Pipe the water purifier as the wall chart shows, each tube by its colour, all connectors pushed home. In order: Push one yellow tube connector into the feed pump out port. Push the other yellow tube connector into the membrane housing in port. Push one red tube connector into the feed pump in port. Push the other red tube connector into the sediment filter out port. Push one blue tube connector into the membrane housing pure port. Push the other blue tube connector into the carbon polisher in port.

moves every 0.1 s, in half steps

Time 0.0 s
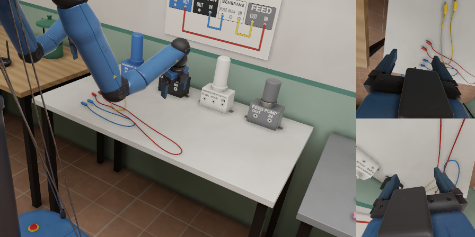C527 R508647602497595531426519436094e456616530 L395648676514599506592490463094e358617603

hold
B501498504
B503492514
B506484528
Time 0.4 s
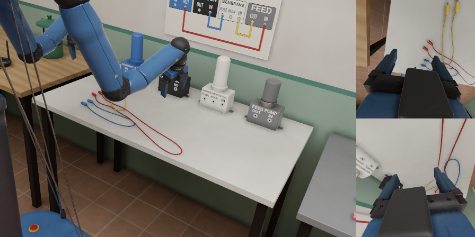C527 R507647605496595531428519433094e457616531 L392648676514599506593489466094e358617602

B509477541
B512472552
R504502499 B514467561
B516463567
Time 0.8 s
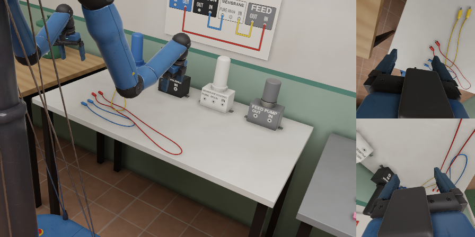C527 R505647623491595530440519422094e467616541 L380648673512599509598490482094e358617596

B517461572
B518461573
B517461571
B515464567
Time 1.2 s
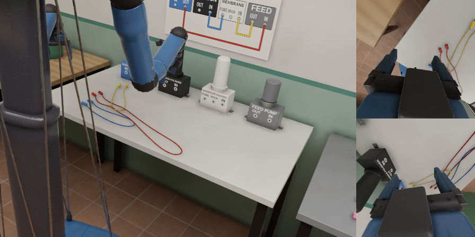C527 R498647646485595527458519411094e479616557 L365648667510599511599490504094e360617586

B514468560
B512473550
B508479539
B505486526
